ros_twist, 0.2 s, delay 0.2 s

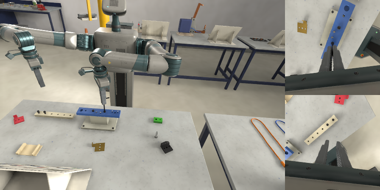R 444 -380 207, 0 0 -100, -74 -68 0, 24. L 525 6 176, 0 0 -100, -86 -51 0, 5. Base. Camera 1182 224 724, -81 0 -59, -5 100 6

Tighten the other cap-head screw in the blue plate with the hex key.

right_twist: {linear: {x: 0.000, y: 0.000, z: 0.000}, angular: {x: 0.00, y: 0.00, z: 0.00}}
right_gripper: {position: 0.024}
left_twist: {linear: {x: -0.001, y: -0.002, z: 0.001}, angular: {x: 0.00, y: 0.00, z: 1.86}}
left_gripper: {position: 0.000}
cmd_vel: {linear: {x: 0.000, y: 0.000}, angular: {z: 0.00}}
